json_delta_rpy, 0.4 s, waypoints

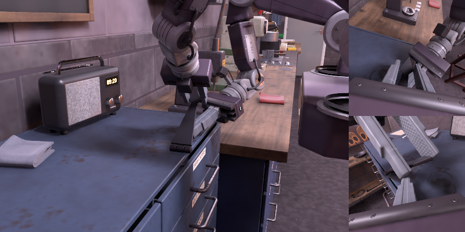R 404 -9 20, 42 81 -40, 89 -46 0, 0. L 411 -48 97, 4 -74 -68, -100 -6 1, 36. Camera 174 762 300, 33 -90 -29, -94 -34 1

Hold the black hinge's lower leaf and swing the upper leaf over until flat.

{"right": {"position": {"x": -0.9, "y": -0.2, "z": -3.7}, "rotation": {"roll": -0.6, "pitch": 0.5, "yaw": 0.0}}, "left": {"position": {"x": -3.3, "y": 63.1, "z": 60.3}, "rotation": {"roll": -0.5, "pitch": 0.0, "yaw": 0.4}, "grip": 0.30}}
